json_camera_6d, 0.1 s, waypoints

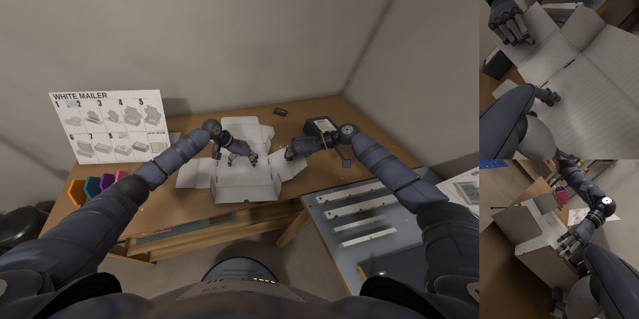R 206 1 667, -32 44 84, -95 -10 -31, 0, tips 18 34 107, 20 48 106, 7 44 65, -10 41 60, -21 40 53. L 10 19 711, 2 61 79, -100 4 -1, 93, tips 16 5 124, 24 -102 125, 6 -102 125, -10 -40 66, -21 -39 59. Base. Head 1 52. Camera 587, 0 -62 -79
{"right": {"position": [0.206, 0.001, 0.667], "rotation": [0.049, 0.894, -0.445, -0.947, -0.101, -0.306], "gripper": 0.000, "thumb": [0.018, 0.034, 0.107], "index": [0.020, 0.048, 0.106], "middle": [0.007, 0.044, 0.065], "ring": [-0.010, 0.041, 0.060], "little": [-0.021, 0.040, 0.053]}, "left": {"position": [0.010, 0.019, 0.711], "rotation": [0.034, 0.794, -0.607, -0.999, 0.036, -0.008], "gripper": 0.093, "thumb": [0.016, 0.005, 0.124], "index": [0.024, -0.102, 0.125], "middle": [0.006, -0.102, 0.125], "ring": [-0.010, -0.040, 0.066], "little": [-0.021, -0.039, 0.059]}, "base": [0.000, 0.000, 0.000], "head": [0.010, 0.906]}

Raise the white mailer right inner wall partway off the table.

{"right": {"position": [0.185, -0.013, 0.650], "rotation": [0.043, 0.896, -0.442, -0.978, -0.052, -0.201], "gripper": 0.000, "thumb": [0.019, 0.048, 0.098], "index": [0.023, 0.034, 0.095], "middle": [0.007, 0.045, 0.063], "ring": [-0.010, 0.043, 0.056], "little": [-0.021, 0.041, 0.051]}, "left": {"position": [0.008, 0.026, 0.719], "rotation": [0.046, 0.785, -0.618, -0.999, 0.039, -0.025], "gripper": 0.092, "thumb": [0.017, 0.004, 0.124], "index": [0.024, -0.102, 0.125], "middle": [0.006, -0.105, 0.125], "ring": [-0.010, -0.040, 0.065], "little": [-0.021, -0.039, 0.060]}, "base": [0.000, 0.000, 0.000], "head": [0.013, 0.899]}
